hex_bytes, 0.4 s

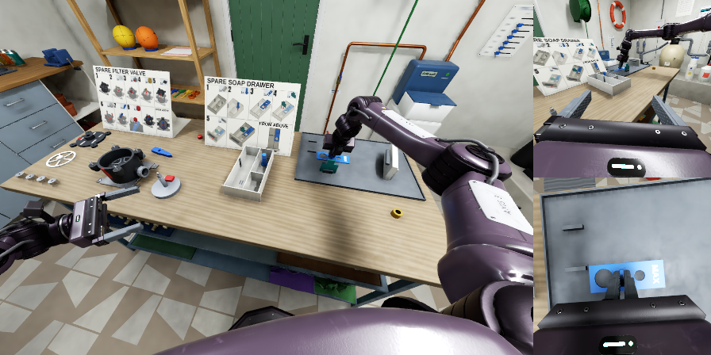R 292 517 609, 9 92 38, 98 0 -22, 7. L -350 405 259, 89 7 45, 44 11 -89, 110. Base. Camera 543, 0 74 67, 100 0 0

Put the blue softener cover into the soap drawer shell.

8967F36988027FC7F0FEE800800800800800800000800800800
